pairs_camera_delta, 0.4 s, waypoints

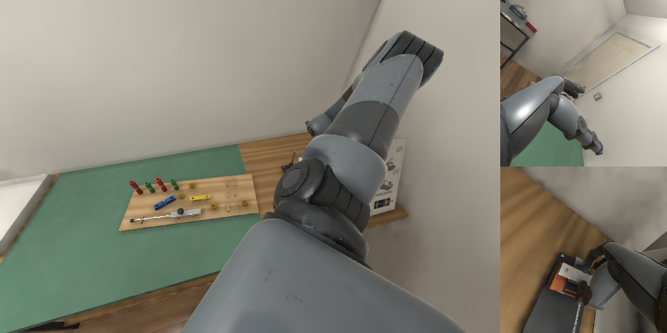R 334 -20 806, -17 71 68, 98 8 15, 7, tips 17 29 107, 25 60 109, 6 45 63, -14 42 57. L -516 140 49, -25 -70 66, 96 -26 9, 96, tips 17 13 122, 29 -106 123, 6 -107 125, -18 -107 121. Base. Head -57 48. Camera 1477, 0 -67 -74

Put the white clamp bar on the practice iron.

R: position x=+1 y=+3 z=+4 rotation rx=+0.0 ry=-1.0 rz=+0.9 grip=-7 thumb thumb_x=+2 thumb_y=+7 thumb_z=-4 index index_x=+0 index_y=-5 index_z=-2 middle middle_x=+0 middle_y=+0 middle_z=+0 ring ring_x=+0 ring_y=+0 ring_z=+0 | base forward=+0 left=+0 turn_left=+0.0 | head pan=+0.1 tilt=+0.0
